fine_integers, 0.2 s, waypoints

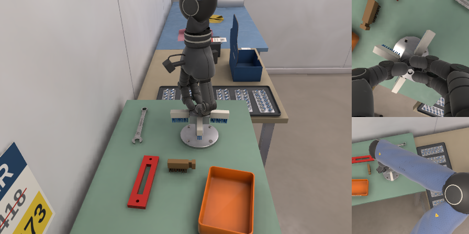R 570 -548 977, 0 1 -100, 8 -100 -1, 3, tips 0 -15 158, 15 8 159, -15 13 160. Base. Camera 767 -34 1360, -21 -78 -59, -96 29 -5
57040,-54775,97655,-31310,-1232,-73,330,0,-1524,15796,1517,764,15914,-1517,1348,15975,0,0,0

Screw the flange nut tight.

57065,-54810,97702,-31379,-3,-174,0,0,876,14096,1517,-836,14714,-1517,-852,14675,-2,14,-1
